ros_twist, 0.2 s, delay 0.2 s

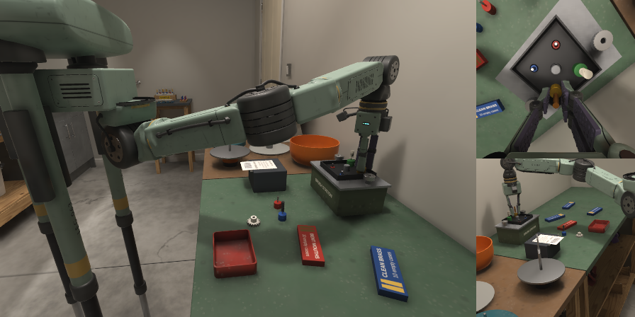R 840 -16 128, 0 0 -100, 71 71 0, 20. Base. Camera 431 -610 382, 9 93 -35, 99 -10 -2

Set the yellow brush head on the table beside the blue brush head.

twist: {linear: {x: -0.005, y: 0.000, z: 0.098}, angular: {x: 0.00, y: 0.00, z: 0.00}}
gripper: {position: 0.000}
cmd_vel: {linear: {x: 0.000, y: 0.000}, angular: {z: 0.00}}
